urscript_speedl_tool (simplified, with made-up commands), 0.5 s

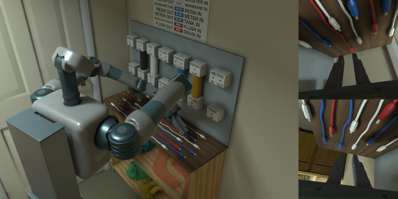R 188 953 1201, 54 62 -56, 70 3 71, 22. L -148 953 1667, -30 62 72, -93 0 -38, 23. Base. Camera 1042, -1 52 85, 100 2 0

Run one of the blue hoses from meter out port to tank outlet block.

right: speedl(in_tool([0.024, 0.078, 0.039, 0.04, -0.03, 0.07]), a=5)
right: rq_move(211)
left: speedl(in_tool([0.024, -0.076, 0.044, 0.00, 0.00, 0.00]), a=5)
left: rq_move(210)
set_base([0.000, 0.000, 0.000])
